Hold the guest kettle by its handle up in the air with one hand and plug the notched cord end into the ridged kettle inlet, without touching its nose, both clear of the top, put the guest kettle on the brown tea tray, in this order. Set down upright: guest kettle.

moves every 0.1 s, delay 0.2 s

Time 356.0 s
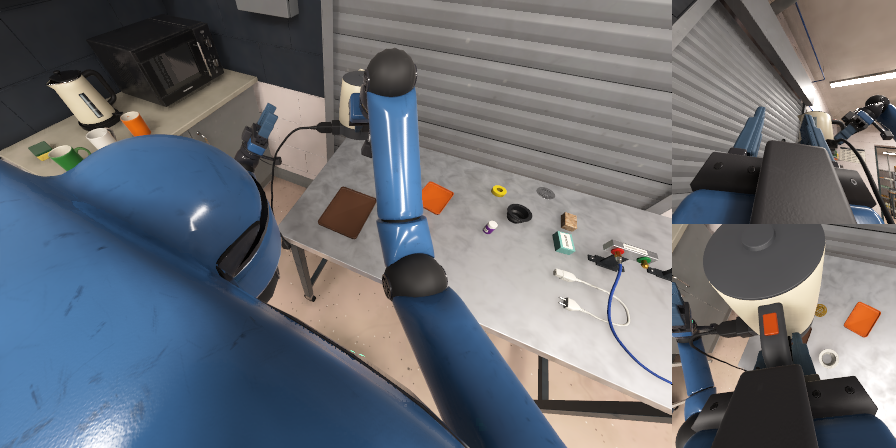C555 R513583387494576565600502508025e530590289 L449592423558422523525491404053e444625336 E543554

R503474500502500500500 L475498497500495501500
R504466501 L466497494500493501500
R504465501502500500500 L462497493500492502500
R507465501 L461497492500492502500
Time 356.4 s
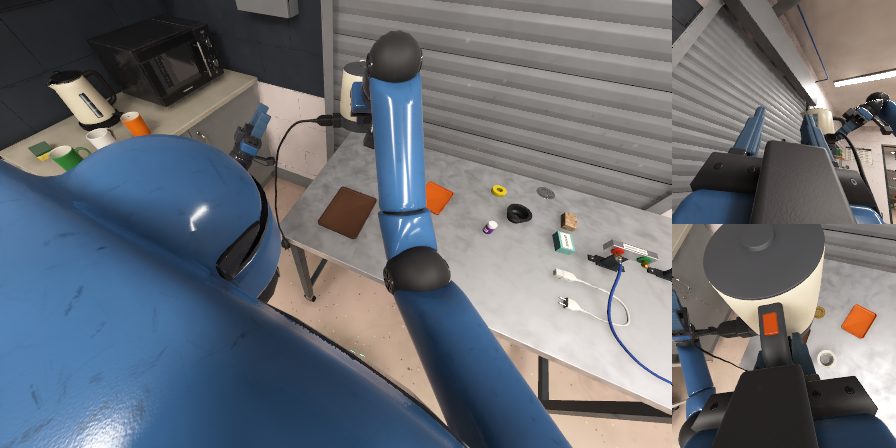C555 R514576388494576565600501508025e530586291 L442592422558423526530491405053e442625335 E543554

R510469502503500500500 L461497491500492502500
R516473505 L462497490500492502500
R520479507503501501500 L462497490500492502500
R524485509 L463496489500492502500
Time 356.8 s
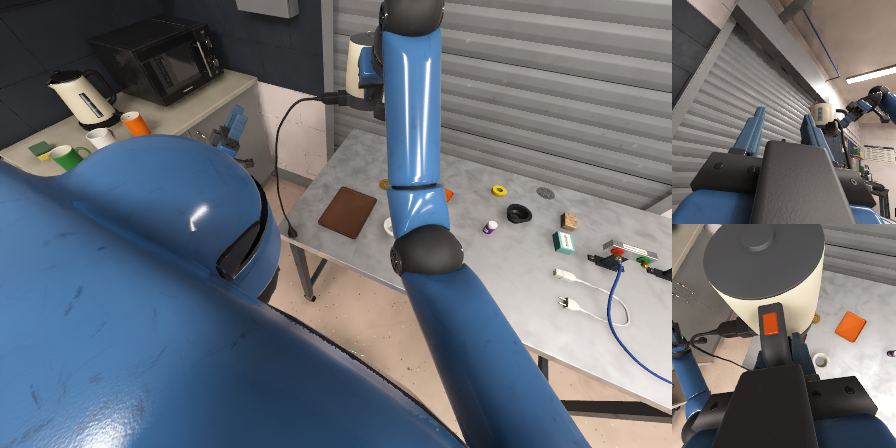C555 R517564389494575566600501508025e531576294 L427591419557424532541492409053e435624332 E543554

R528491510502502500500 L463496487500492502500
R530495510503502500500 L463497485500492502500
R529499510 L464498484500492502500
R525505509503501501500 L466497484500492502500
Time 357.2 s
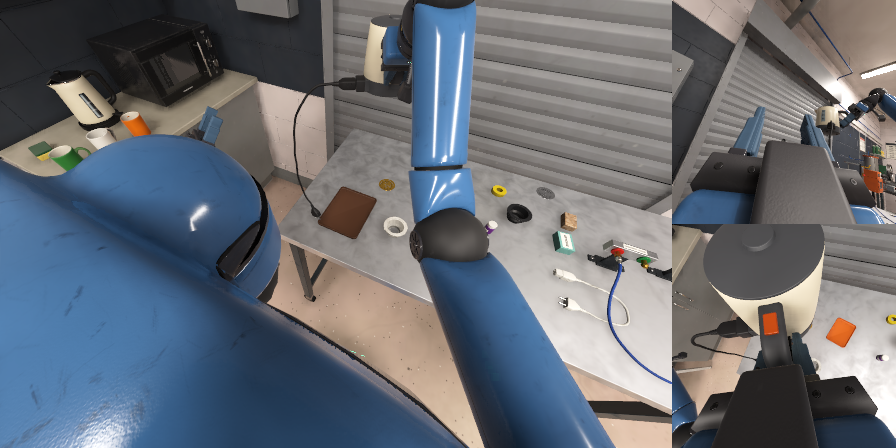C555 R528558393496574567600501506025e537569295 L409590413555426539552493415053e427623328 E543554

R521510507 L469497485500493501500
R516519505 L475498487500494501500
R512524504502500500500 L482498490499496501500
R509530502 L490498495
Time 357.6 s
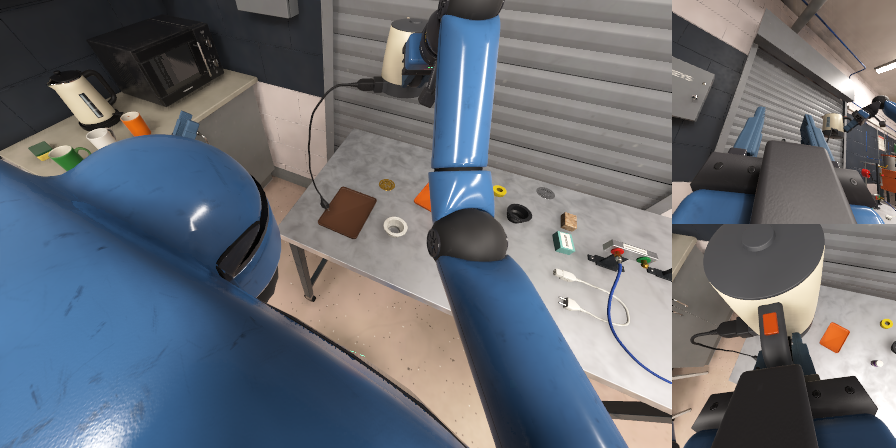C555 R540562399496572569600501505025e544569296 L393589406551428547563495423053e421622324 E543554

R506532501502500500500 L497499498500499500500
R505534501502500500500
R505534501
R504535500502500501500
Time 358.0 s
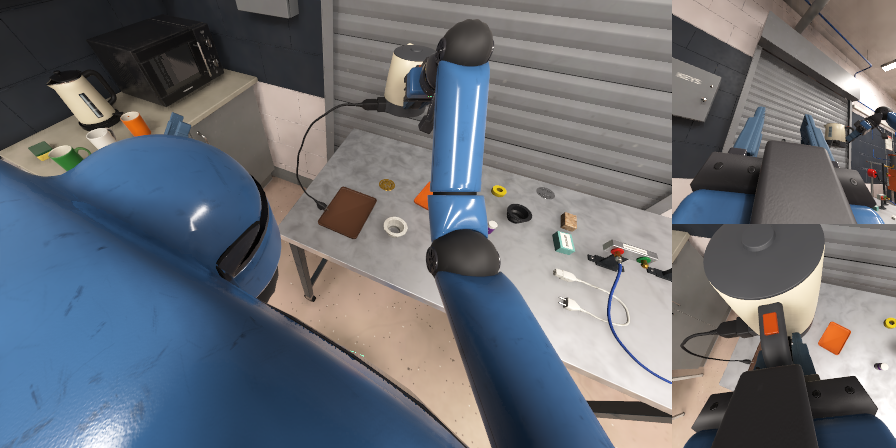C555 R543577400497571570600500505025e546580294 L390589404551429549565495425053e419622322 E543554

R504533500
R504529500502500500500
R503522500
R502511499
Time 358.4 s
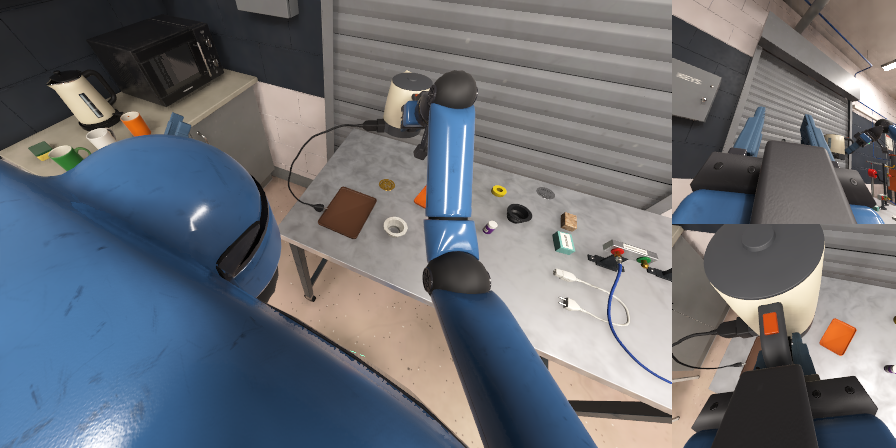C555 R545593401496571571600501505025e548591291 L390589404550429549565495425053e419622322 E543554

R500501499
hold
hold
hold
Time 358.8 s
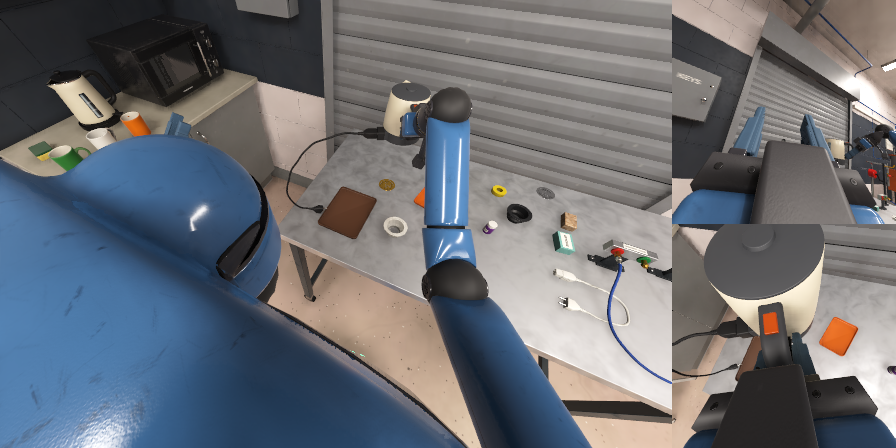C555 R546597401496570571600500505025e548595289 L390589404550429549565495425053e419622322 E543554

hold
R500498498 L499499499
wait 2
R499497499
hold
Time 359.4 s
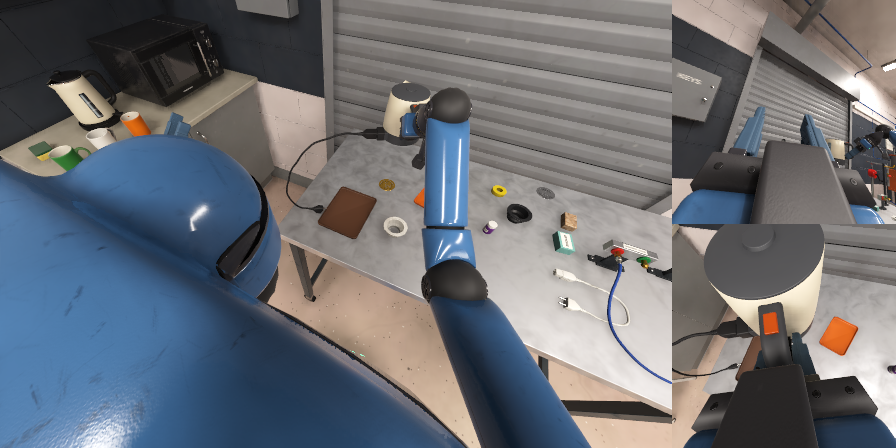C555 R546598401496570571600500505025e548595289 L389589404550429549565495425053e419622322 E543554

hold
R499500499
R494510497502498500500
R488521495502496500500
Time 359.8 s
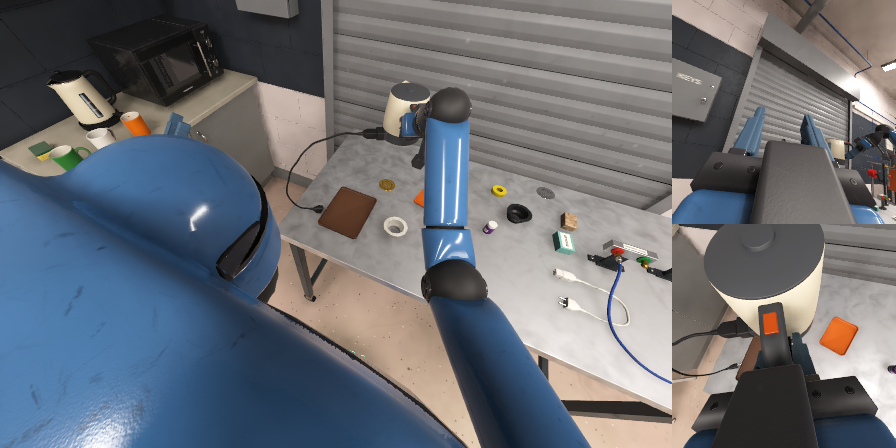C555 R546597401496570571600500505025e548595289 L389589404550429549565495425053e419622322 E543554

R484528493501494500500
R482531493501493500500
R481534493501493500500
R482533493501494500500
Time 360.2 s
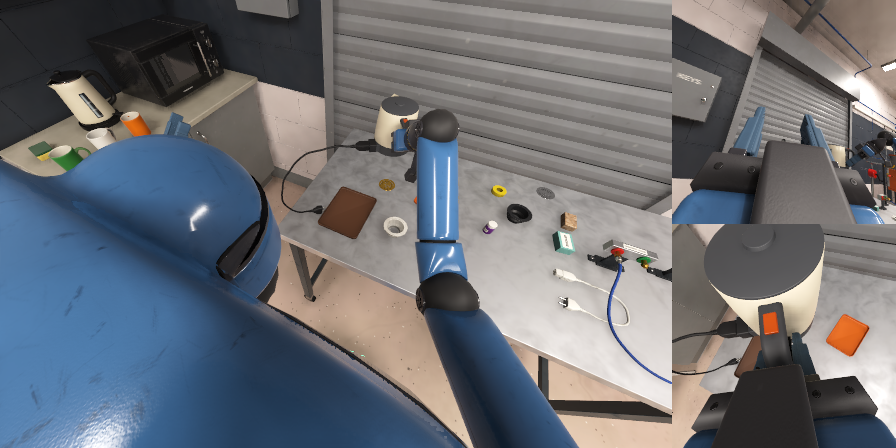C555 R541606399493570571599500510025e547602286 L389589404550429549565495425053e419622322 E543554

R483533493501494501500
R483533493501493501500
R484534493501493500500
R484534494501494500500
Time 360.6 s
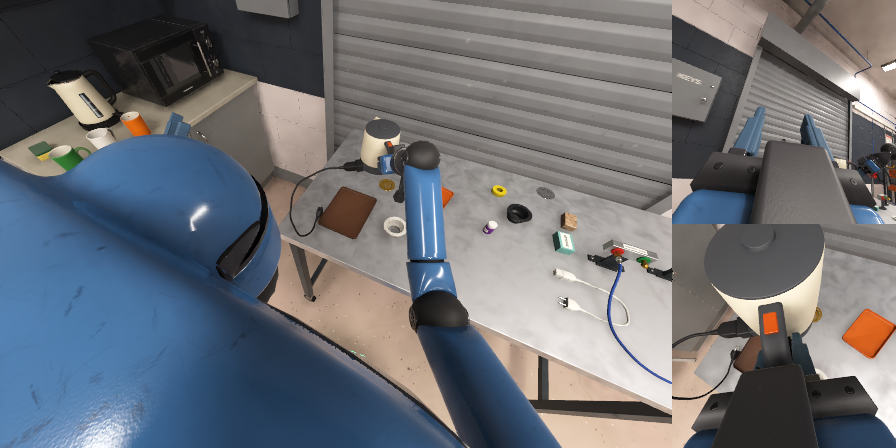C555 R532624396484570570598500522025e545610281 L389589404550429549565495425053e419622322 E543554

R484535494501494501500
R486535495502494500500
R487536495501493500500
R487536495501493500500
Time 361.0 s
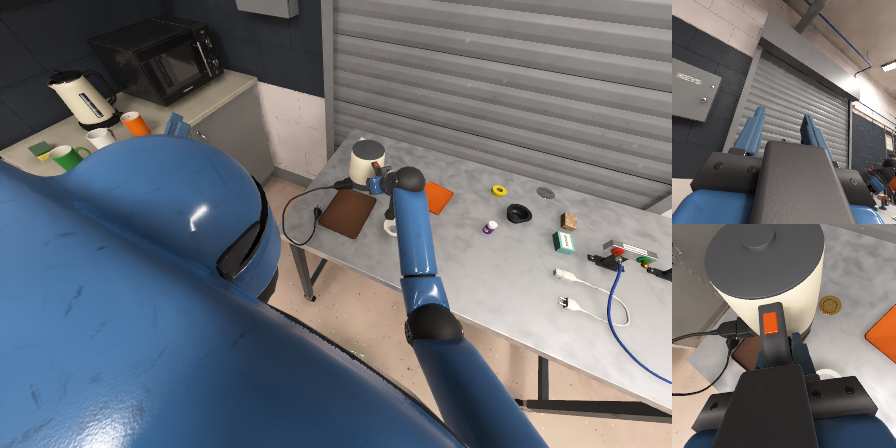C555 R525640394477570568595500532025e544616276 L389589404550429549565495425053e419622322 E543554

R488534495501494500500
R489532495501495501500
R491524497501496501500
R494517497501497500500
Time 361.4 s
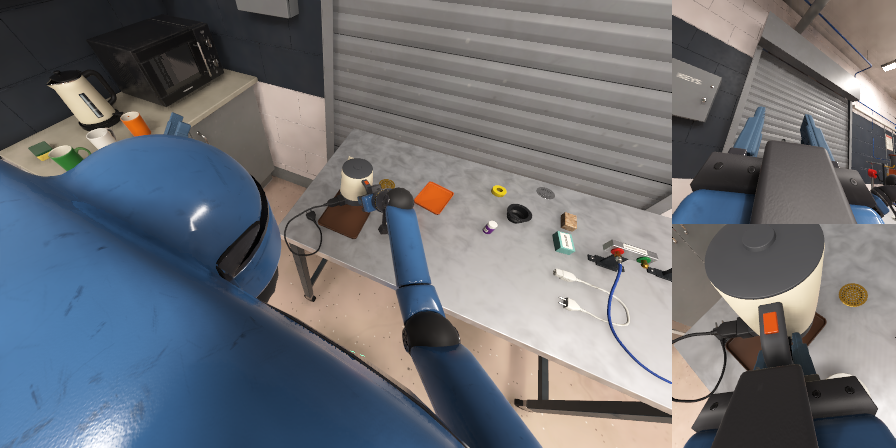C555 R519657392471570565591500541025e543619273 L389589404550429549565495425053e419622322 E543554

R496507498
R499501499501499501500
hold
hold
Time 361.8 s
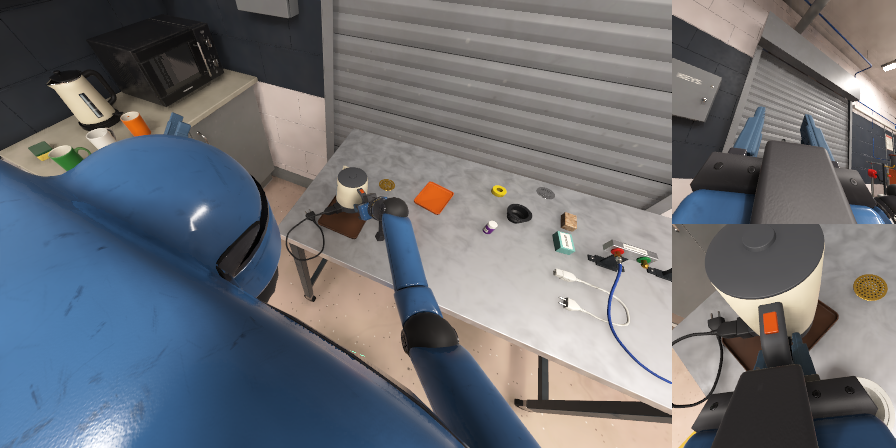C555 R517664391469570564590500544025e542620273 L389589404550429549565495425053e419622322 E543554

hold
R500503499
R500509499
R500511499
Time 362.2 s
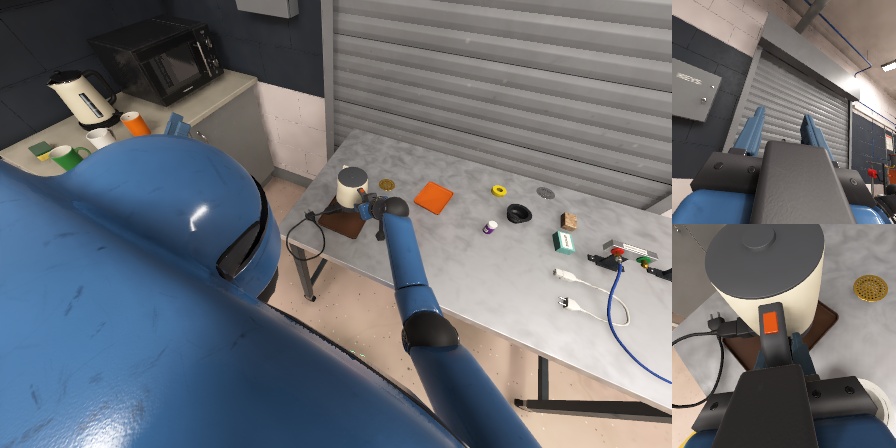C555 R517664391468570564590500544025e542619273 L389589404550429549565495425053e419622322 E543554

R500509499
R500510499
R500510499
R500509499502500501500
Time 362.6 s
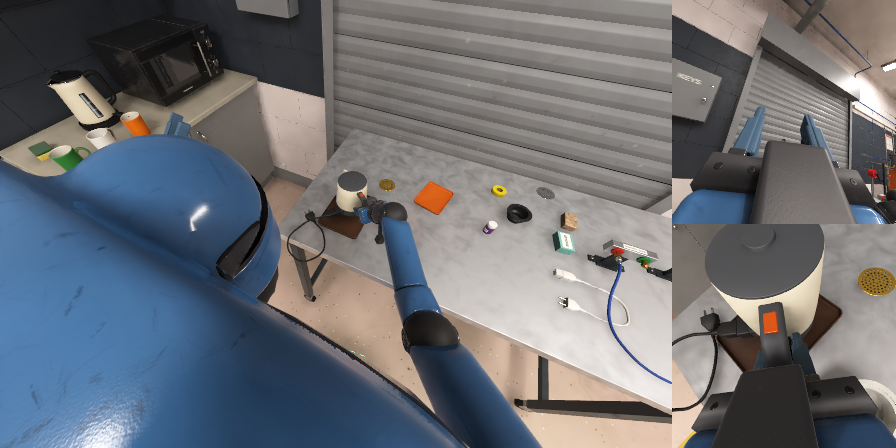C555 R517670391468570564590500544025e542619274 L389589404550429549565495425053e419622322 E543554

R500507499
R500504499
hold
hold
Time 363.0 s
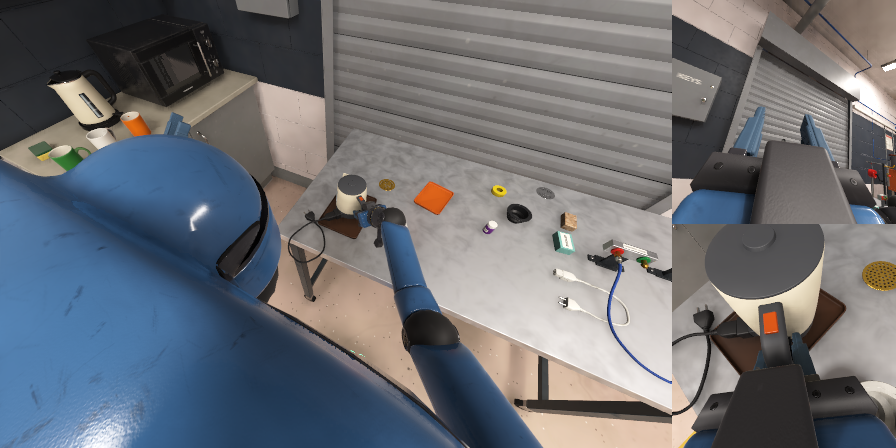C555 R517674391468568566590500544025e543619274 L389589404550429549565495425053e419622322 E543554

hold
R500502499499500499538
hold
hold
L500500500
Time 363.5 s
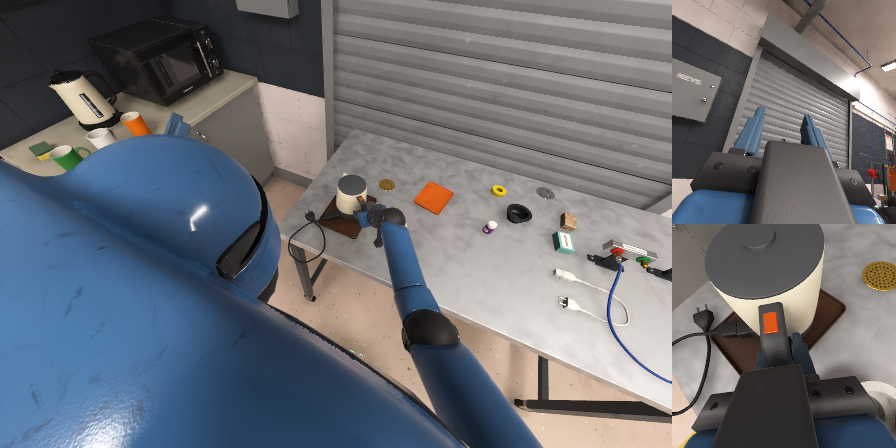C555 R517674391468568565590500544025e542619274 L389589404550429549565495425053e419622322 E543554

hold
hold
hold
hold
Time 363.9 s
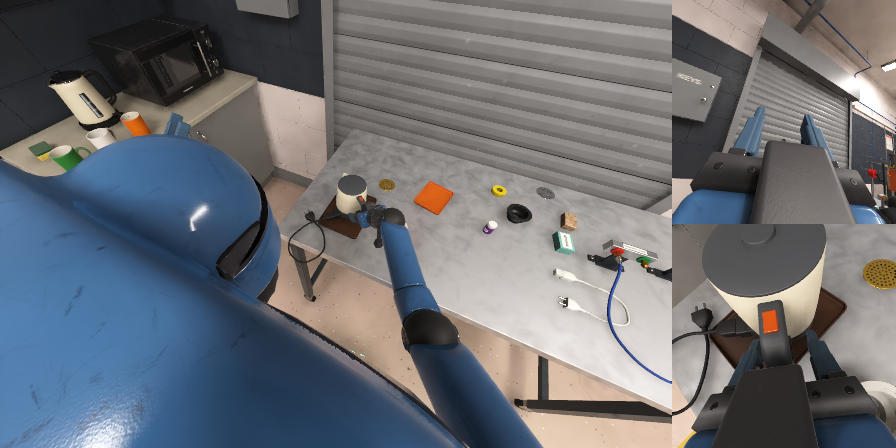C555 R517674391468569565590500544063e542619274 L389589404550429549565495425053e419622322 E543554

R502494497
R504485491
R507476484
R510468480
R510466479
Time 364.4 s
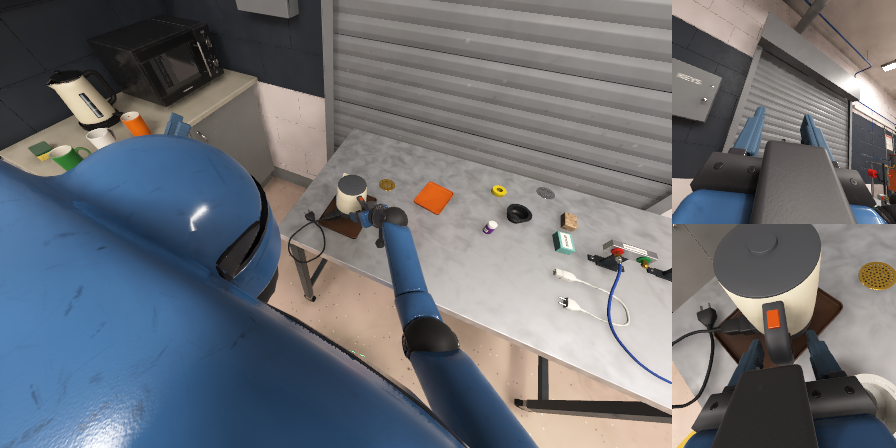C555 R518671389468569565590500544063e543622271 L389589404550429549565495425053e419622322 E543554

R509468481
R508474484
R506480488
R503487493
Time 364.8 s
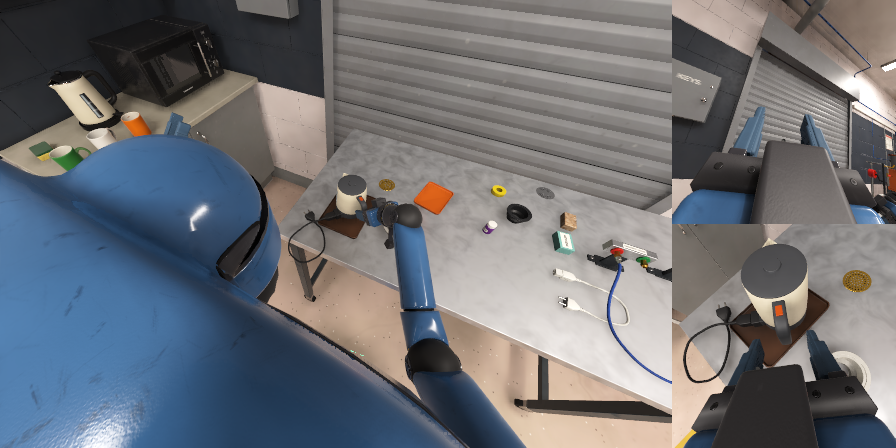C555 R522657381468569565590499544063e545630264 L389589404550429549565495425053e419622322 E543554

hold
hold
R500499500
hold
hold
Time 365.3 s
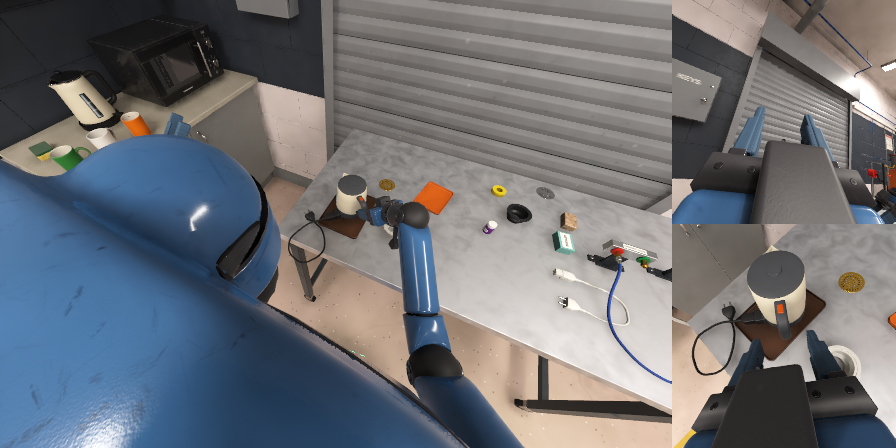C555 R524651377468569565590499544063e546631261 L389589404550429549565495425053e419622322 E543554

hold
hold
hold
hold
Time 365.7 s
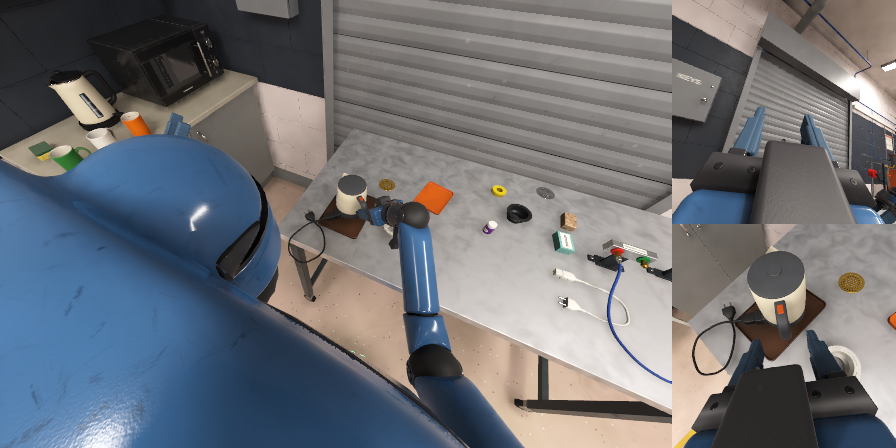C555 R524651377468569565590500544063e546631261 L389589404550429549565495425053e419622322 E543554

hold
hold
hold
hold
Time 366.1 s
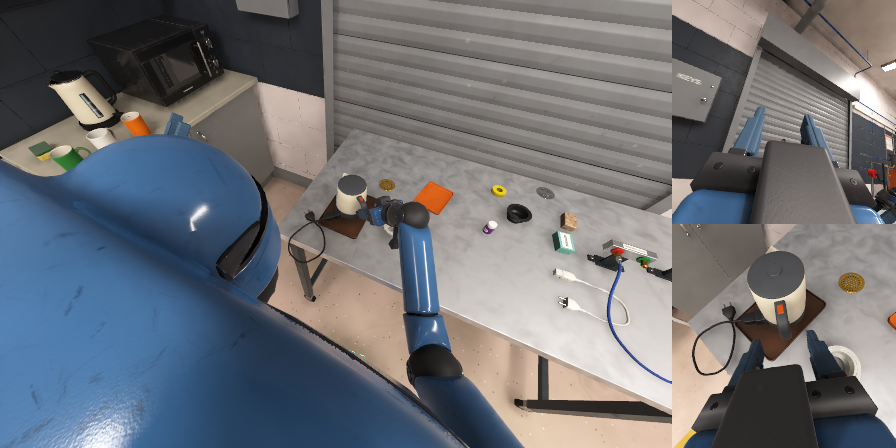C555 R524651377468569565590500544063e546631261 L389589404550429549565495425053e419622322 E543554

done
